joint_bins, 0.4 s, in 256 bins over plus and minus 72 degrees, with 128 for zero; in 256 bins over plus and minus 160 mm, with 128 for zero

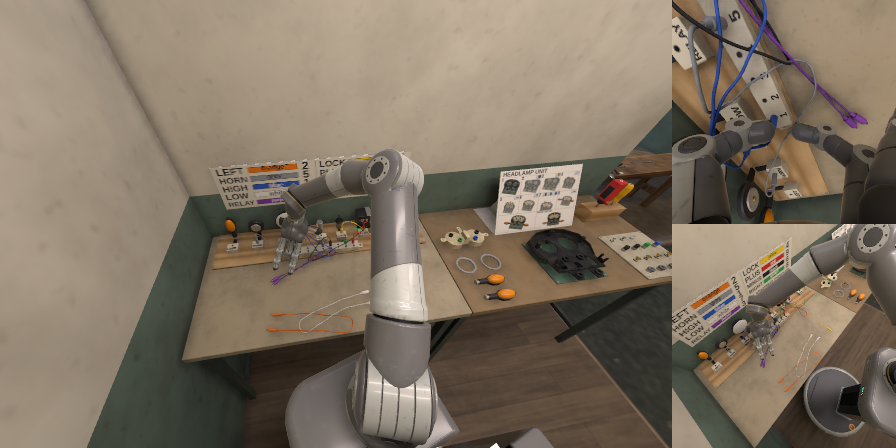R joints 33 58 45 93 -62 50 -122, 689 3 88, 13 9 -99, -76 65 -4, 18, tips 0 -22 158, 30 124 158, 0 19 160, -30 124 157. Torso joints 868. Base. Camera 14 123 889, 64 -29 -71, -41 -91 0

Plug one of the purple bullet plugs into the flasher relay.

137 115 137 156 117 111 101 28 128 128 128 128 128 128 128 128 128 128 128 128 128 128 128 128
